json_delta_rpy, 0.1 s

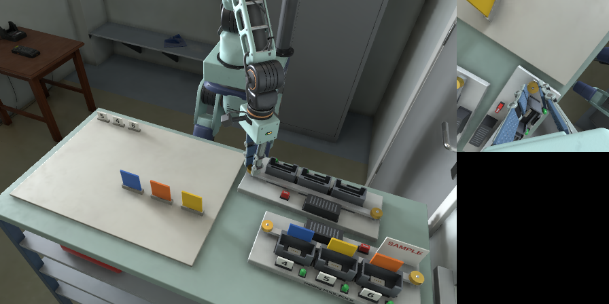R 428 174 946, 0 0 -100, -70 -71 0, 27. Base. Camera 1070 285 1616, -69 -20 -70, -32 95 5

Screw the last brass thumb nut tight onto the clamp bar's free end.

{"arm": {"rotation": {"roll": 0.0, "pitch": 0.0, "yaw": -11.9}, "grip": 0.12}}
